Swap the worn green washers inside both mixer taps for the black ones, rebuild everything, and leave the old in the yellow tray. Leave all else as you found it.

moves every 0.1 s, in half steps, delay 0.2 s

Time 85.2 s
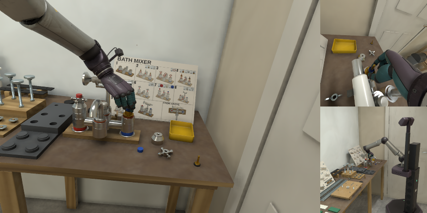C522 R480574416522595522579496439009t515529625i515563626m506544574r490540566l479539560e425491340

Rt500511498i501491497m500500497r500500497l500500498
R501500498t501511497i502490497l500500497
R503500499500486500500t501511497i502489497m500500497r500500497
R503500497500464500500t500507498i501493498m500500497r500500497l501501497
R506500496500436500500i501492497m500500497r500500497
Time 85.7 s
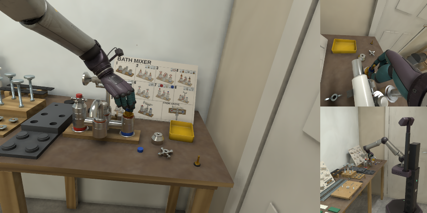C522 R480574416521595523580496440006t515532624i516562626m506544571r490540563l479539557e425491340

R510500495500410500500t500509498i501490497m500500497r500500497l501501498
R510500495500392500500t500507498i501492498m500500497r500500497l500500498
R511500498500384500500i501493498m500500497r499501498l500501498
R511500500501382498500t500509498i501492498m500500497
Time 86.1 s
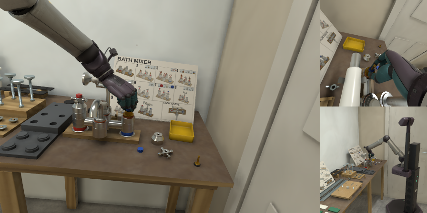C522 R481574416510595529597497476007t515531624i515561625m506544567r491540559l479540554e426482331

R509500499502384501500t500511497i501491497r500501498l500501499
R508500501502392501500t501514496i502490497m500501498r500501498l500501499
R506500500502406501500t501515496i502488496l500501499
R506500502503420499500t500516495i502487495r500501499
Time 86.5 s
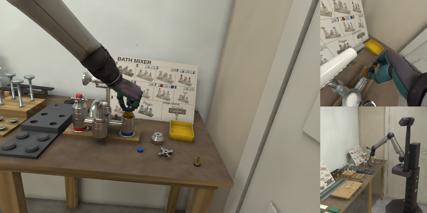C522 R481574416491595529593497538007t516531624i515561625m506544564r490541557l479541552e437475320

R506502502503430499500m500500499r500501499l500500499e622502461
R506502502503434499500
R505502504502434501500i502486496e647528457
R507502505502434501500
